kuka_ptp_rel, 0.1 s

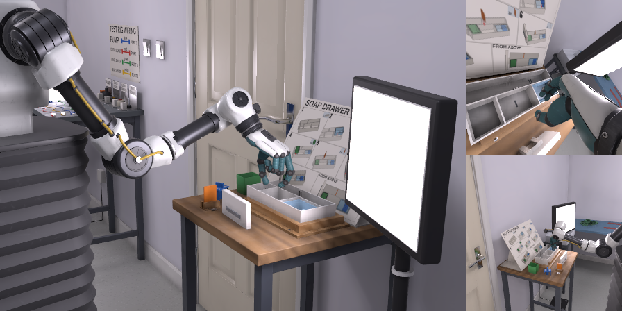R joints 27 6 83 -27 -90 57, 532 -363 104, 0 0 -100, 45 -89 0, 30, tips 15 24 124, 23 70 126, 6 68 125, -10 40 66, -22 39 60. Torso joints 442. Base. Camera -520 -1436 543, 63 74 -24, 76 -65 0

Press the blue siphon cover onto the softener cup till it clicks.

PTP_REL {A1 -1.79, A2 -0.72, A3 3.34, A4 2.11, A5 1.37, A6 -5.97}
GRIP(20.2)
SET_middle({middle_x 0.0, middle_y -1.7, middle_z 0.0})
